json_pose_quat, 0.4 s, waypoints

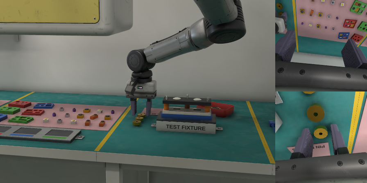R 534 -89 25, 0 0 -100, 0 100 0, 38. L 448 107 295, 0 0 -100, 0 100 0, 94. Base. Camera -658 -294 369, 96 18 -22, 18 -98 0
{"right": {"position": [0.534, -0.089, 0.025], "rotation": [0.001, 0.000, -1.000, -0.001], "gripper": 0.038}, "left": {"position": [0.448, 0.107, 0.295], "rotation": [0.000, 0.000, -1.000, 0.000], "gripper": 0.094}, "base": [0.000, 0.000, 0.000]}

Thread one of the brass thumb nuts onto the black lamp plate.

{"right": {"position": [0.534, -0.090, 0.017]}, "left": {"position": [0.448, 0.106, 0.295]}}
